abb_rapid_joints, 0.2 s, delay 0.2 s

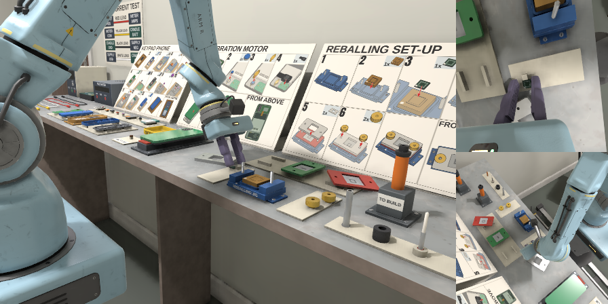R joints 14 30 26 126 -75 60 -47, 454 -51 23, -2 -49 -87, -100 3 0, 22. Torso joints 414. Camera -29 -548 237, 66 70 -27, 73 -69 2
MoveAbsJ [14.3,30.4,25.8,126.1,-74.5,60.0,-47.0], vmax, fine, tool0;
g_MoveTo 21.6;
Set_torso [413.7];

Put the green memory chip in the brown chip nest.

MoveAbsJ [14.0,31.0,25.6,126.2,-75.0,59.6,-46.1], vmax, fine, tool0;
